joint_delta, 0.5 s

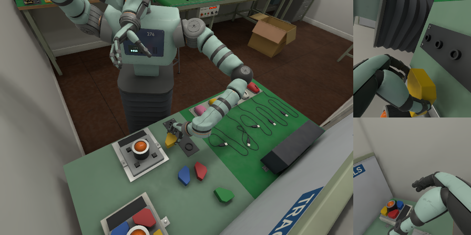R joints 140 45 -90 131 109 -111 -134, 380 3 460, 68 51 -53, 60 -80 0, 81, tips 13 -10 103, 18 89 104, 3 90 105. L joints 63 55 -78 90 147 -76 -107, 412 143 69, 21 -36 -91, 86 50 0, 38, tips 13 -5 104, 13 -74 106, 6 -38 53. Torso joints 358. Base. Camera 824 80 742, -62 11 -78, 5 99 9

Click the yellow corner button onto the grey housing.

R502499501500502500500500 L539332542292505428533485t501488500i501513500m500500500
